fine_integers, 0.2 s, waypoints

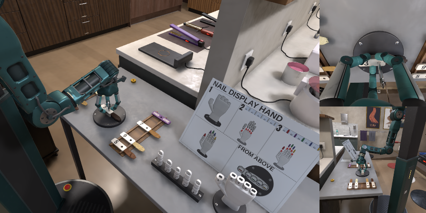R 189 323 39, -1 -4 -100, 46 -89 3, 22, tips 0 -15 152, 13 8 153, -24 14 154. Base. Camera 495 -368 701, -8 75 -66, 98 17 8
18901,32307,3873,30152,7312,-354,2198,0,-1493,15185,1307,755,15276,-2412,1393,15381,0,0,0

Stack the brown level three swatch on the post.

18972,32464,3630,30189,7315,-319,697,0,-1287,15091,1085,642,15186,-685,435,14614,-1,-1,-2
